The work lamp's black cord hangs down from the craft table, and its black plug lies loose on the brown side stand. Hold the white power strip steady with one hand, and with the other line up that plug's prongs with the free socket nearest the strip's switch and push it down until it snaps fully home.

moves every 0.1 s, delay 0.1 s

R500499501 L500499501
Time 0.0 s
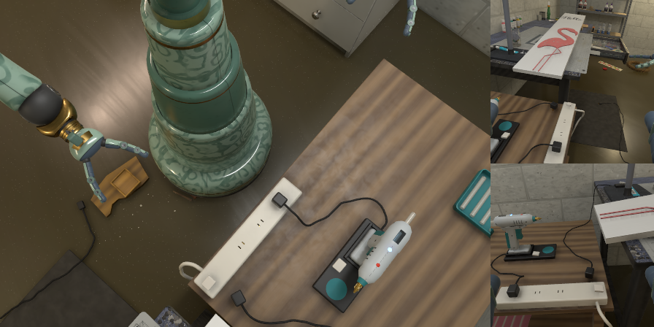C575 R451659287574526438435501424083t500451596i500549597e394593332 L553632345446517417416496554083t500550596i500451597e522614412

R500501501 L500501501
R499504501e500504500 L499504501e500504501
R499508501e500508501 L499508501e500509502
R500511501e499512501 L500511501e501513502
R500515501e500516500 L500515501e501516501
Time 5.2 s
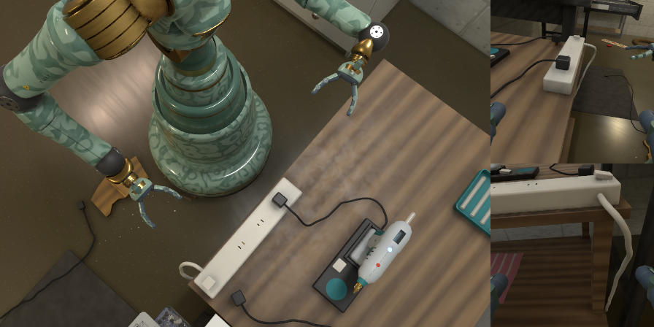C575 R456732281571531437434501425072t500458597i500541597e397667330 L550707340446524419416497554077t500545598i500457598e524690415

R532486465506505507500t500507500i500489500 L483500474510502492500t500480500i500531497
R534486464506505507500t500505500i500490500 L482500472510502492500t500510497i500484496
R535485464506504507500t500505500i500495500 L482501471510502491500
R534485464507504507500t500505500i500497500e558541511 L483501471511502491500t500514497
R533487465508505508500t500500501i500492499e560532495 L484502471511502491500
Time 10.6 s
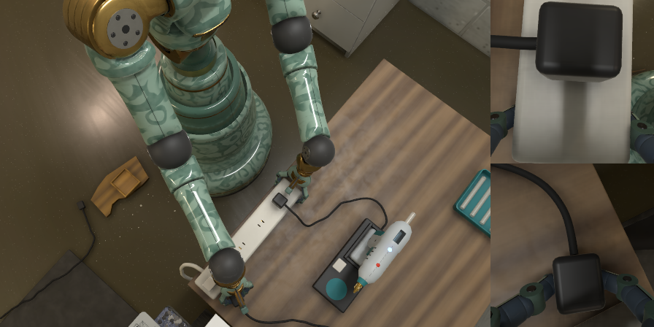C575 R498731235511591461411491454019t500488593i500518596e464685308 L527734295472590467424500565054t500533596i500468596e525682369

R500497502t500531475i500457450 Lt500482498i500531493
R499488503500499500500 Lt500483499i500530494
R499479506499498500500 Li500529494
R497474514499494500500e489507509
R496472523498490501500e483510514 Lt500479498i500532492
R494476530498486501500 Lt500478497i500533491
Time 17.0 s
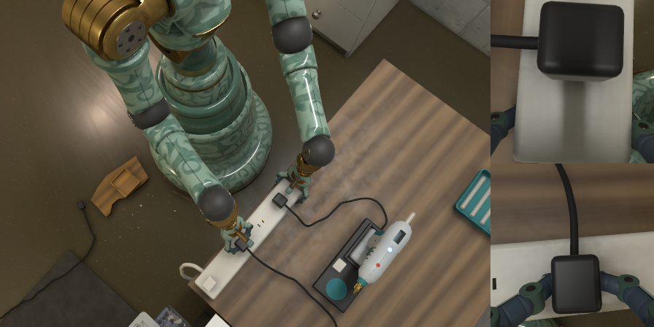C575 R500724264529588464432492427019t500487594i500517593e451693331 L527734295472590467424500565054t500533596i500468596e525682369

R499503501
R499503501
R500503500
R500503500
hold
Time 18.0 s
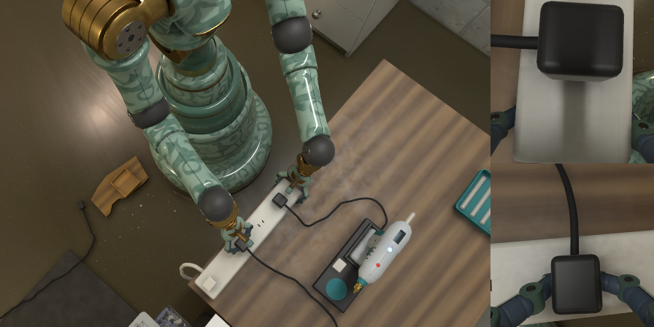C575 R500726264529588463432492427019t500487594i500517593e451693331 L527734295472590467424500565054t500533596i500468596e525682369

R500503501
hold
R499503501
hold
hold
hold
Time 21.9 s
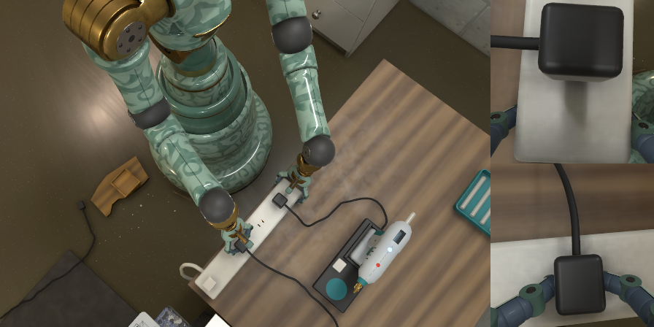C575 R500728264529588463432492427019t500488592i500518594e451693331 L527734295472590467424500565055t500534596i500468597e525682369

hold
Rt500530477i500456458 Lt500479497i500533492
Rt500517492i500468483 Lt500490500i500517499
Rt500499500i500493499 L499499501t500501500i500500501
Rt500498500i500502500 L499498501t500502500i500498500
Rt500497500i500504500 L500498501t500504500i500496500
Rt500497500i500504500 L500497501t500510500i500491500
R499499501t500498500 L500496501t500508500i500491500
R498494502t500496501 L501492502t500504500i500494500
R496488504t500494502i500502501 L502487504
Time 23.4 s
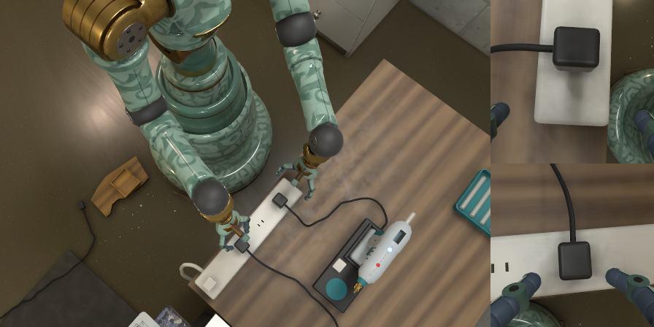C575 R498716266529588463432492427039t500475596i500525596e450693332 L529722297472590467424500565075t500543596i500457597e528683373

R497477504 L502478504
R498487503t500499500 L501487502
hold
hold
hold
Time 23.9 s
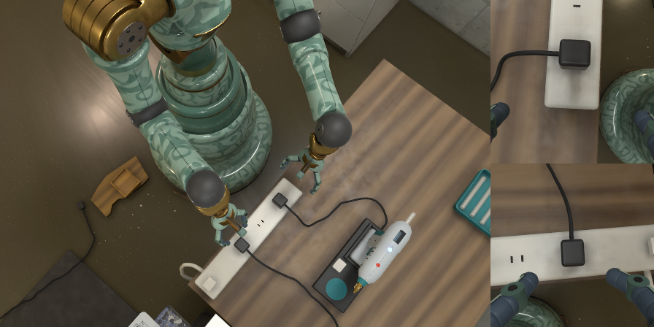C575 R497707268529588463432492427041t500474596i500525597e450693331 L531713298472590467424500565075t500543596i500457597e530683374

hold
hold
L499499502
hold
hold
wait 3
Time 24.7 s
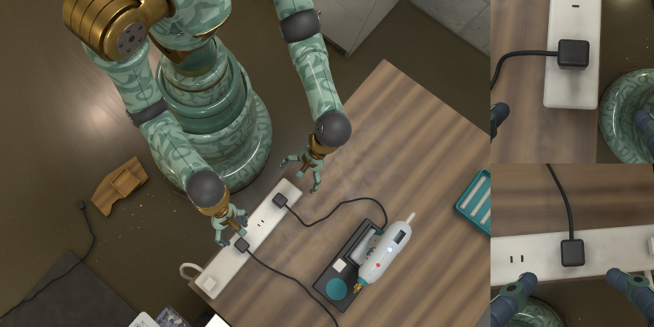C575 R497707268529588463432492427041t500474596i500525597e450693331 L530713299472590467424500565075t500543596i500457597e530683374

hold
hold
hold
hold
hold
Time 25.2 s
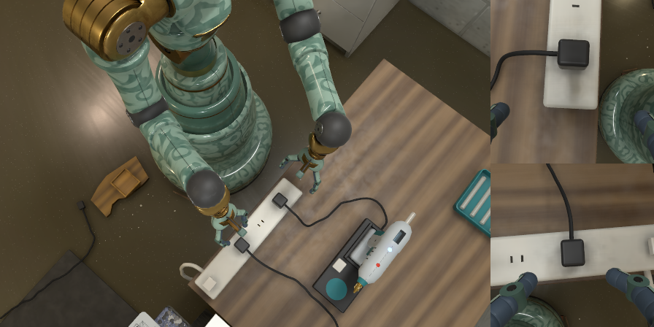C575 R497707268529588463432492427041t500474596i500525597e450693331 L530713299472590467424500565075t500543596i500457597e530683374

done
